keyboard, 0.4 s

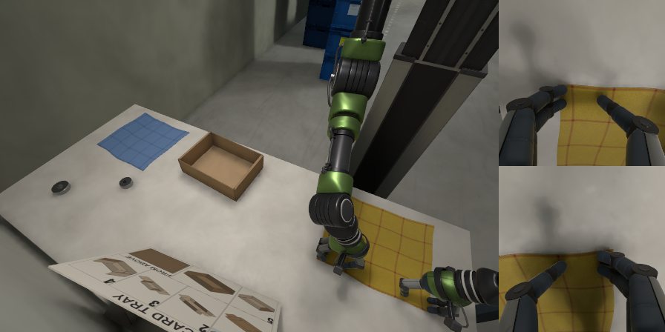R 236 675 226, 0 100 0, -88 0 47, 43, tips 0 -31 145, 12 30 146, -12 30 147. L 426 675 127, 0 100 0, -89 0 45, 43, tips 0 31 145, 12 -29 146, -12 -30 147. Base. Camera 693, -1 76 66, 100 2 0

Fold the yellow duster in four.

R> x2 thumb 0 3 -1 index 0 -2 0 middle 0 -2 -1 L> a1 f1 x2 thumb 0 -2 0 middle 0 1 0
